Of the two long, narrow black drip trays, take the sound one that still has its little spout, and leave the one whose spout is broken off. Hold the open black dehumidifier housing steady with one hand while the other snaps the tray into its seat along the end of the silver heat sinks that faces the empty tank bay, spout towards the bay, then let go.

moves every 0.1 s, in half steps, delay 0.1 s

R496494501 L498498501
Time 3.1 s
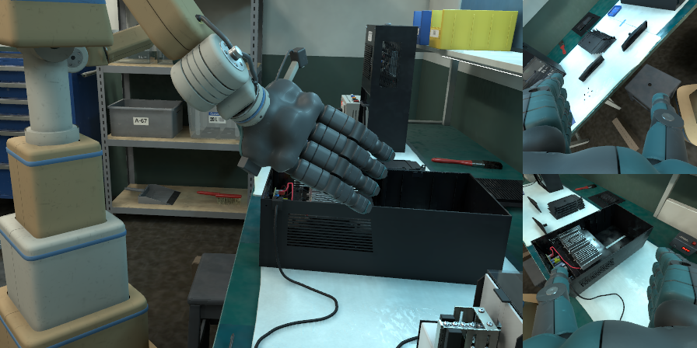C517 R528554443562557554567497426156t500404681i543593684m514593684r486593684l457593684e436454429 L465554667571562467436538433156t500597680i543407683m514407683r486407683l457407683e352530642

R502496507
R513498514498502499500 L496496499
R528498526494504500500t500502501i500499500m500499500r500499500l500499500
R543498539489506501500t500510504i500496501m500496501r500496501l500496501
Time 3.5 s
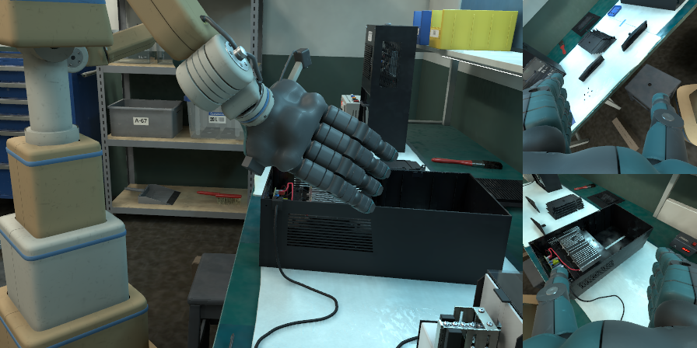C517 R532555445562558552566496425156t500404681i543593684m514593684r486593684l457593684e438453430 L465553667571562467436538433156t500597680i543407683m514407683r486407683l457407683e352530641

R558500553487508501500t500504500i500498500m500498500r500498500l500498500 L498498501
R572498563485510500500t500514505i500495502m500495502r500495502l500495502
R573496572482510499500t500498498i500499499m500499499r500499499l500499499
R568492577480510499500t500500497i500497499m500497499r500497499l500497499
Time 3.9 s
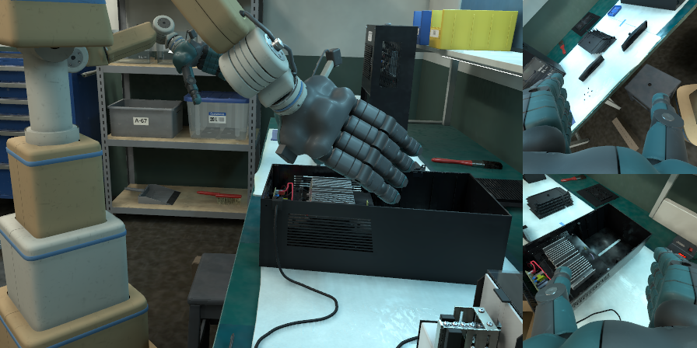C517 R547556458565564541561488422150t500413684i543588685m514588685r486588685l457588685e447452433 L465554667571562467436538433156t500597680i543407683m514407683r486407683l457407683e352529641

R562486584478510498500t500497497
R552482589475510499500t500500497i500496499m500496499r500496499l500496499
R536478595473508499500t500506499i500495500m500495500r500495500l500495500
R522474601471506498500t500504499i500494500m500494500r500494500l500494500
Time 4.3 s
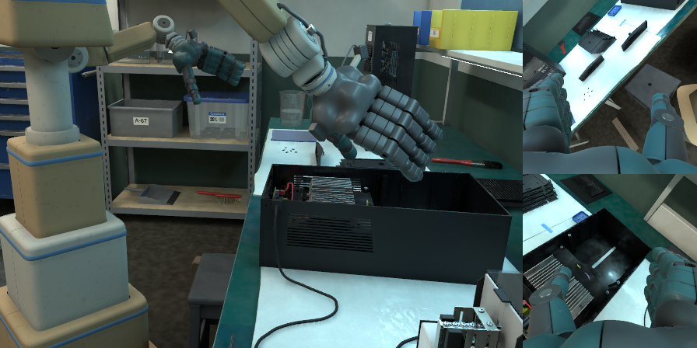C517 R560554477568569525555474421146t500412681i543584683m514584683r486584683l457584683e455455437 L465554667571562467436538433156t500597680i543407683m514407683r486407683l457407683e352530641

R505474601471502500500t500508500i500491500m500491500r500491500l500491500
R491478601470498502500t500509500i500493500m500493500r500493500l500493500
R480484600472494505500t500513503i500495501m500495501r500495501l500495501
R474492601476490506500t500501500i500498500m500498500r500498500l500498500
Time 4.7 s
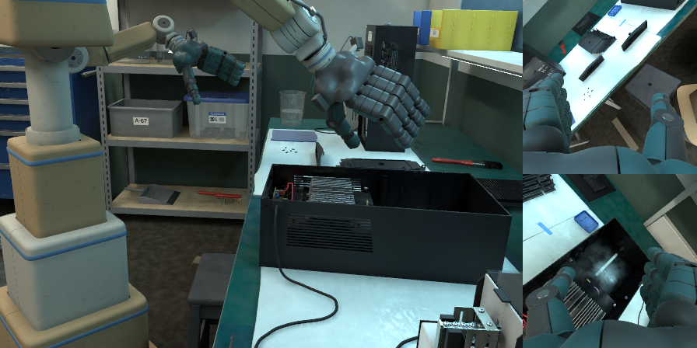C517 R560550499567574509556458429129t500421681i543576684m514576684r486576684l457576684e459468442 L465554667571562467436538433156t500597680i543407683m514407683r486407683l457407683e352530641

R472500602479486509500t500503499i500494500m500494500r500494500l500494500
R470506600481482509500t500507498i500490499m500490499r500490499l500490499
R468510599485480510500t500509499i500489500m500489500r500489500l500489500
R468516599487480511500t500510500i500489500m500489500r500489500l500489500
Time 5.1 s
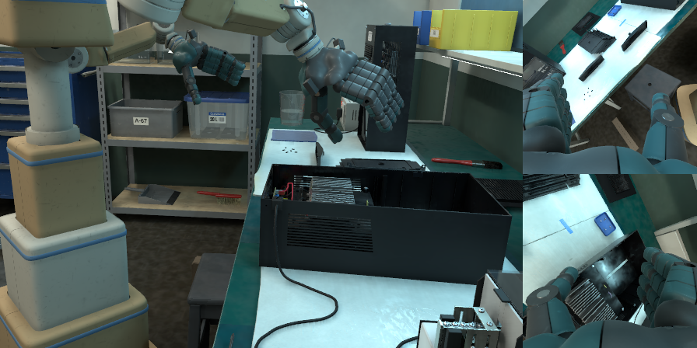C517 R554552522561579506568452444114t500428681i543567683m514567683r486567683l457567683e460493454 L465554667571562467436538433156t500597680i543407683m514407683r486407683l457407683e352530641

R471520598489480511500t500511500i500488500m500488500r500488500l500488500
R472522600490478514500t500511500i500488500m500488500r500488500l500488500
R473524598491478516500t500511500i500488500m500488500r500488500l500488500
R471528596491480516500t500511500i500495500m500495500r500495500l500495500
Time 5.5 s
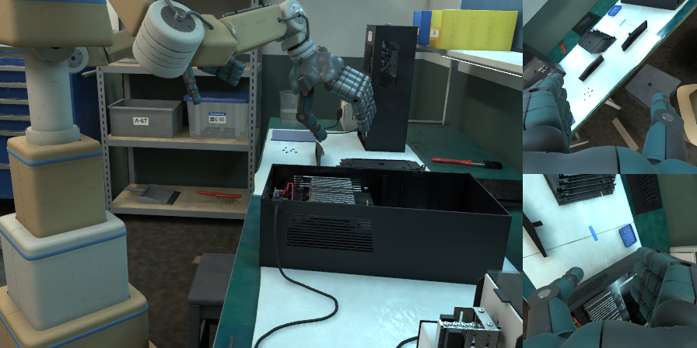C517 R549557541553585508579455458093t500437681i543556684m514556684r486556684l457556684e461509469 L465554667571562467436538433156t500597680i543407683m514407683r486407683l457407683e352530641

R468530595491480516500t500511500i500495500m500495500r500495500l500495500
R466530594491480518500t500511500i500495500m500495500r500495500l500495500
R464530592488482520500t500511500i500489500m500489500r500489500l500489500
R460532591488482522500t500507499i500496500m500496500r500496500l500496500
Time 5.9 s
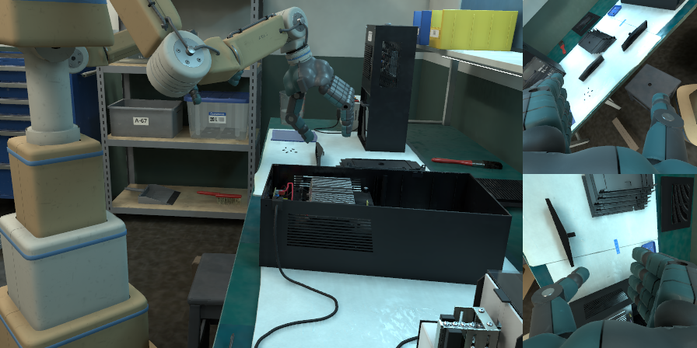C517 R542565565538592508591465476072t500449681i543547684m514547684r486547684l457547684e461523500 L465553667571562467436538433156t500597680i543407683m514407683r486407683l457407683e352530641

R459534582486484521500t500518497i500492499m500492499r500492499l500492499
R459534574485484523500t500503500i500497500m500497500r500497500l500497500
R463538558488488522500t500505500i500495500m500495500r500495500l500495500
R472544542491492518500t500503501i500495500m500495500r500495500l500495500
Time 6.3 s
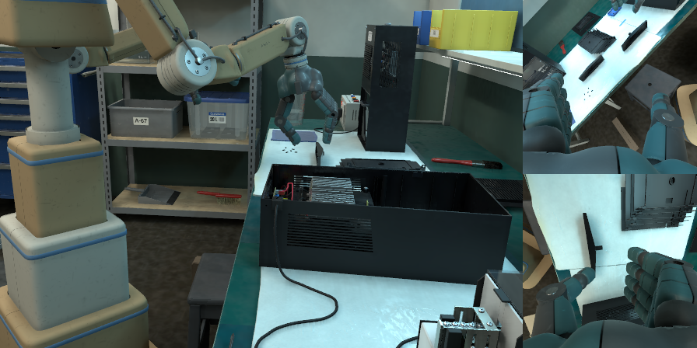C517 R533574581521598502597480490058t500458680i543541683m514541683r486541683l457541683e461525522 L465554667571562467436538433156t500597680i543407683m514407683r486407683l457407683e352530641

R481546524494494515500i500495500m500495500r500495500l500495500
R491544510497496512500t500510498i500496499m500496499r500496499l500496499
R495536503500498506500t500522494i500491498m500491498r500491498l500491498
R498526499501500504500t500504499i500498500m500498500r500498500l500498500
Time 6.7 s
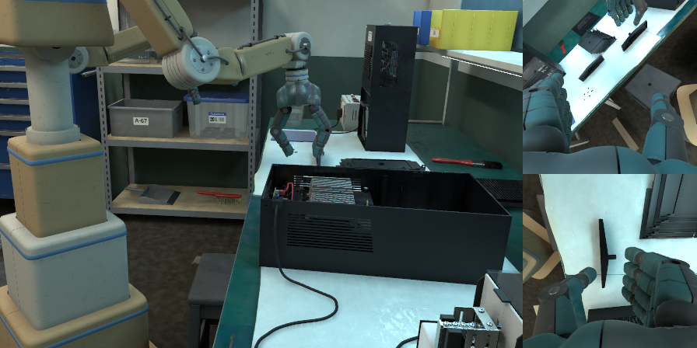C517 R531584584512599498599488494048t500463680i543537683m514536683r486536683l457537683e462524528 L465554667571562467436538433156t500597680i543407683m514407683r486407683l457407683e352530641

R498512499t500495502i500501501m500501501r500501501l500501501
Rt500490503
hold
hold
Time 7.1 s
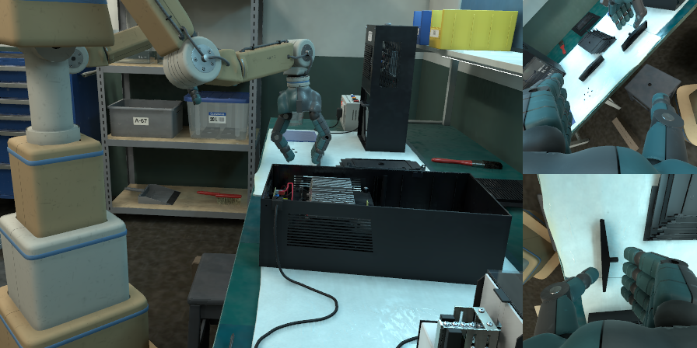C517 R531587585510599499599490494047t500463680i543536684m514536684r486536684l457536684e462524529 L465554667571562467436538433156t500597680i543407683m514407683r486407683l457407683e352530641

hold
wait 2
R497492497
hold
R496494499
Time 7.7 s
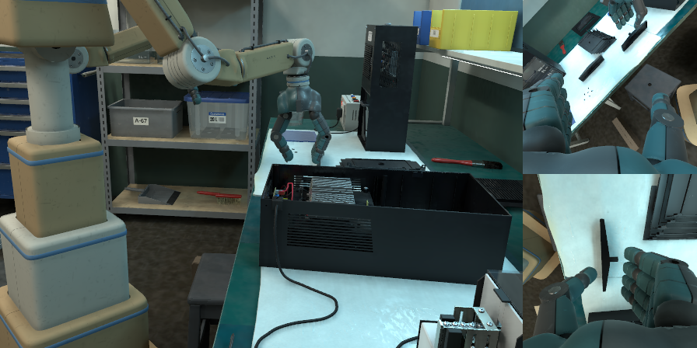C517 R531586584510599499599489493048t500462680i543536684m514536684r486536684l457536684e462524528 L465554667571562467436538433156t500597680i543407683m514407683r486407683l457407683e352530641

hold
hold
R498504501t500502500i500499500m500499500r500499500l500499500
R496514501t500505499i500498500m500498500r500498500l500498500
R494526500t500504500i500495500m500495500r500495500l500495500
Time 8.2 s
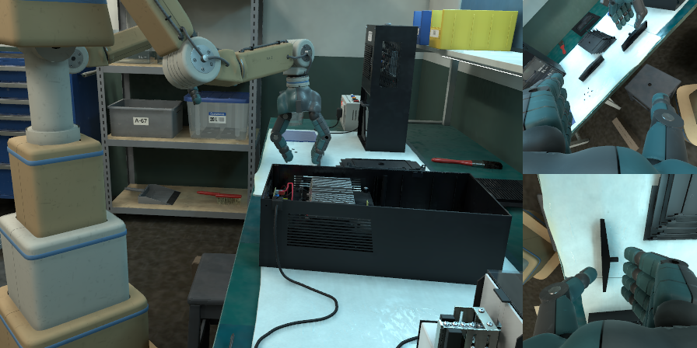C517 R531588585510599499599490493047t500463680i543535684m514535684r486535684l457535684e462524529 L465554667571562467436538433156t500597680i543407683m514407683r486407683l457407683e352530641

R493534502502498501500i500498500m500498500r500498500l500498500
R493534502i500498500m500498500r500498500l500498500
R494530500t500505500i500495500m500495500r500495500l500495500
R496522499501500498500
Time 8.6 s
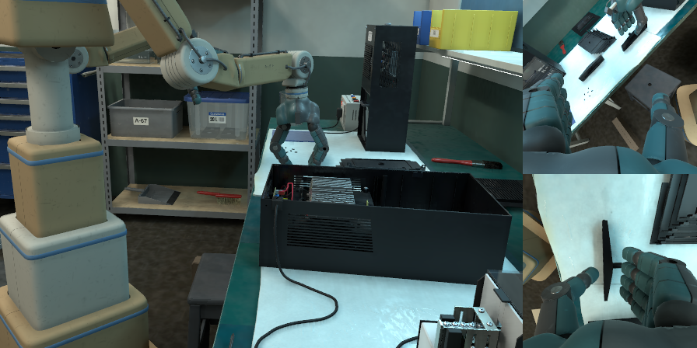C517 R530596585510600500599490494040t500466680i543532684m514532684r486532684l457532684e461525530 L465554667571562467436538433156t500597680i543407683m514407683r486407683l457407683e352530641

R498514499t500505500i500495500m500495500r500495500l500495500
R498506499t500505500i500495500m500495500r500495500l500495500
R496502499t500505500i500495500m500495500r500495500l500495500
R496502499t500505500i500495500m500495500r500495500l500495500
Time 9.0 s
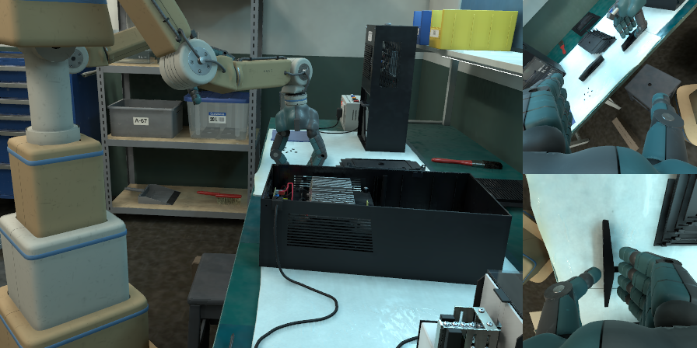C517 R530599585511599500599489494028t500471680i543525684m514525684r486525684l457525684e460525530 L465554667571562467436538433156t500597680i543407683m514407683r486407683l457407683e352530641

R496502499t500501500i500499500m500499500r500499500l500499500
Rt500504499i500498500m500498500r500498500l500498500
Rt500501500i500499500m500499500r500499500l500499500
Rt500503499
Rt500501500i500498500m500498500r500498500l500498500
R498496499t500504500i500495500m500495500r500495500l500495500
hold
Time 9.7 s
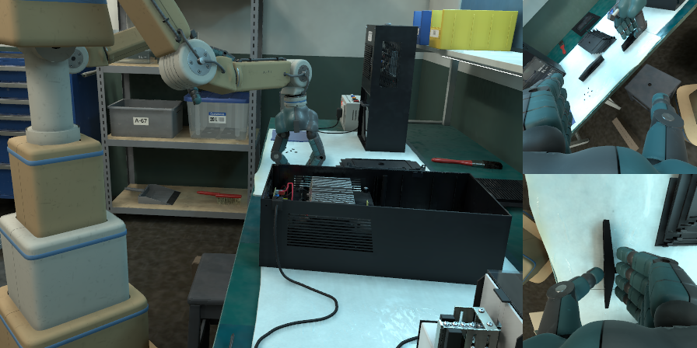C517 R530599585511599500599489494021t500475680i543522683m514522683r486522683l457522683e460525530 L465554667571562467436538433156t500597680i543407683m514407683r486407683l457407683e352530641

Ri500495500m500495500r500495500l500495500
Rt500499500i500495500m500500499r500501500l500495500
Ri500494500m500501500l500494500
Rt500499500
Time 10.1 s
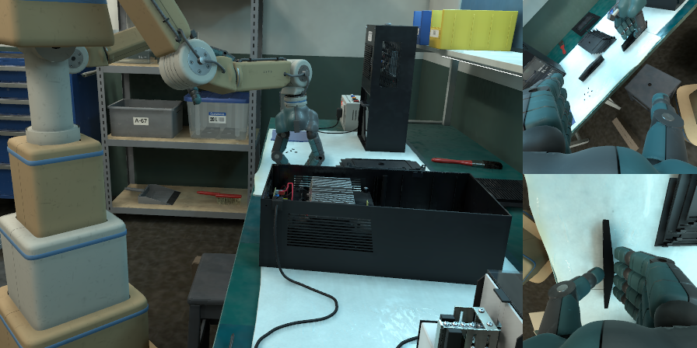C517 R530599585511599500599489494017t500475680i543518684m514518684r486518684l457518684e460525530 L465553667571562467436538433156t500597680i543407683m514407683r486407683l457407683e352530641

hold
Ri500494500l500494500
hold
hold
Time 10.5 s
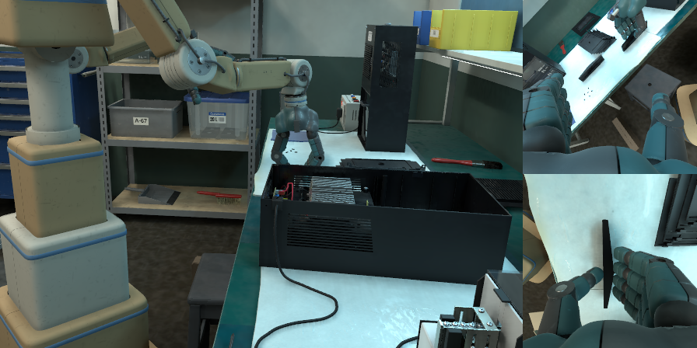C517 R530599585511599500599489494017t500474680i543517684m514517684r486517684l457517684e460525530 L465554667571562467436538433156t500597680i543407683m514407683r486407683l457407683e352530641

Ri500494500l500494500
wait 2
Rt500502499i500498499m500498499r500498499l500498499
Rt500505499i500497499m500497499r500497499l500497499
Rt500508497i500496498m500496498r500496498l500496498
hold
Rt500507498
hold
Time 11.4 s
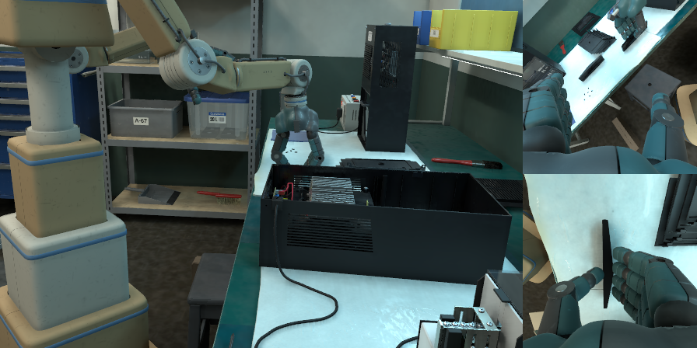C517 R530599585511599500599489494015t500475680i543516683m514516683r486516683l457516683e460525530 L465554667571562467436538433156t500597680i543407683m514407683r486407683l457407683e352530641

hold
R498488499
R499480498
R505466495501500496500
R511452491501498490500
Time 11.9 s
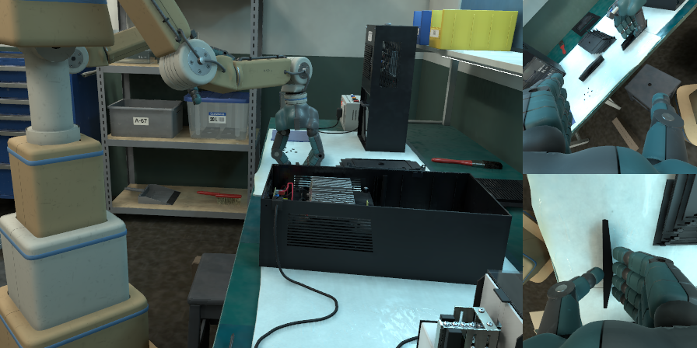C517 R531596585512599500599488494015t500475680i543516683m514516683r486516683l457516683e460525529 L465554667571562467436538433156t500597680i543407683m514407683r486407683l457407683e352530641

R519436483502496486500
R525430476502496484500
R534422468502496484500
R538422461502496484500
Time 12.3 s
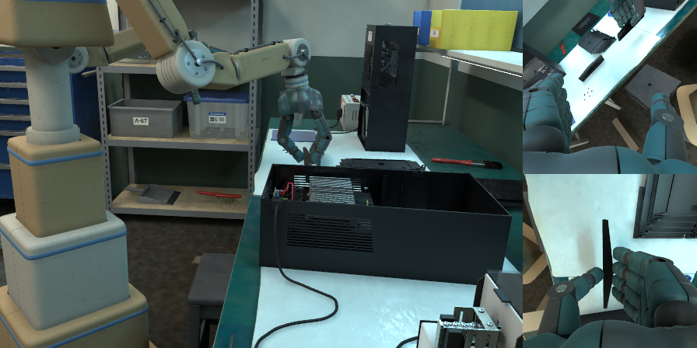C517 R537581580523597502597477497015t500475680i543516683m514516683r486516683l457516683e460526521 L465553667571562467436538433156t500597680i543407683m514407683r486407683l457407683e352530641

R541424455504494485500
R542428447504494487500
R544432439503494490500
R545438436502494492500
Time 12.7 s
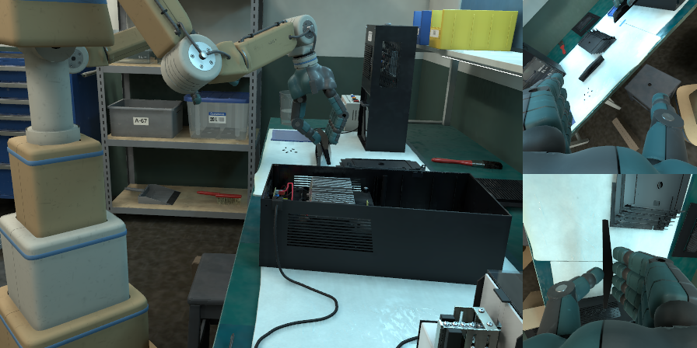C517 R546566569532594506595467500015t500475680i543516683m514516683r486516683l457516683e467521507 L465553667571562467436538433156t500597680i543407683m514407683r486407683l457407683e352530641

R544446431503496497500
R541452426502496499500
R538458421502498501500
R534464416501500502500
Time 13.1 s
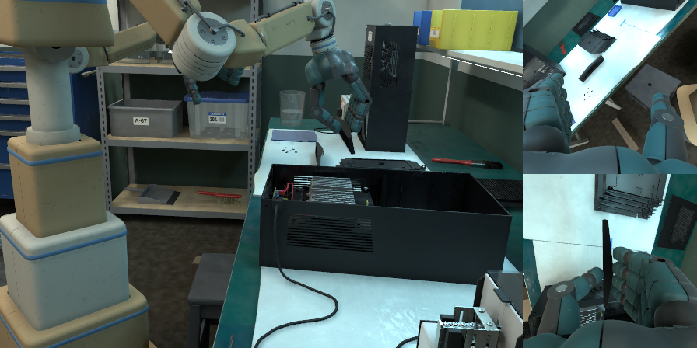C517 R556557553533594509594466502015t500475680i543516683m514516683r486516683l457516683e474510490 L465553667571562467436538433156t500597680i543407683m514407683r486407683l457407683e352530641

R531470411501502504500
R524476407500502508500
R517482407499504510500
R512488404499506510500
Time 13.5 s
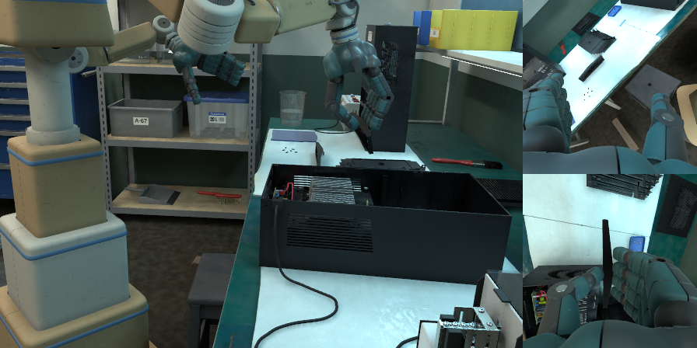C517 R562552533528596509596472501015t500475680i543516683m514516683r486516683l457516683e478496475 L465553667571562467436538433156t500597680i543407683m514407683r486407683l457407683e352530641

R504494404499508510500
R494500403497510512500
R485506405494510513500
R480512409494508513500
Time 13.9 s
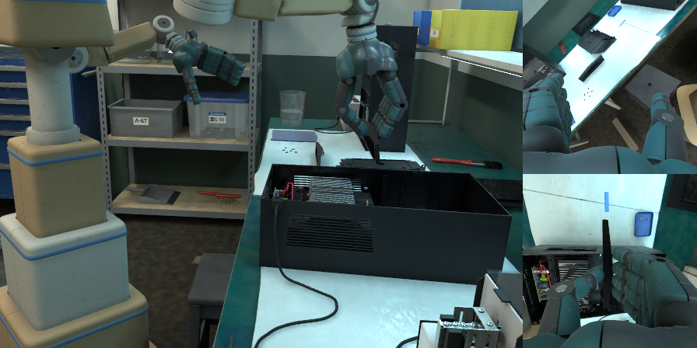C517 R562553512520598506598481495015t500475680i543516683m514516683r486516683l457516683e477485464 L465553667571562467436538433156t500597680i543407683m514407683r486407683l457407683e352530641

R474518414494508513500
R472522422492506512500
R472524436492504512500
R475522454495504509500
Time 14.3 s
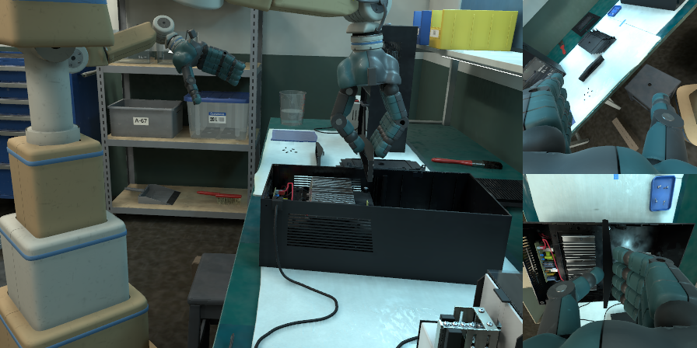C517 R557559495510599501599490491015t500475680i543516683m514516683r486516683l457516683e474482459 L465553667571562467436538433156t500597680i543407683m514407683r486407683l457407683e352530641

R484516475496504505500
R491510487
R495504496
hold
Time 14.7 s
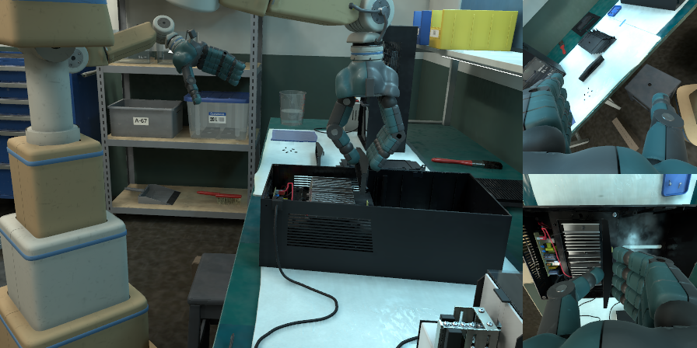C517 R555562491507600499599493489015t500475680i543516683m514516683r486516683l457516683e473483459 L465554667571562467436538433156t500597680i543407683m514407683r486407683l457407683e352530641

hold
R496494499
hold
hold
R496494501
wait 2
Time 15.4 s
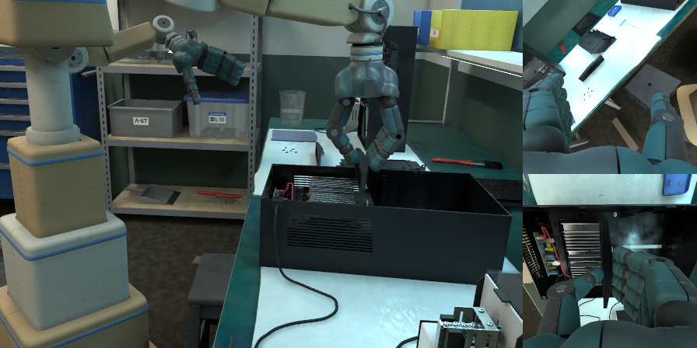C517 R555562491508600499599492489015t500475680i543516683m514516683r486516683l457516683e473483459 L465554667571562467436538433156t500597680i543407683m514407683r486407683l457407683e352530641

hold
R496502501498498499500
R493510502496498501500
R493518504491498502500
R495526505489498501500
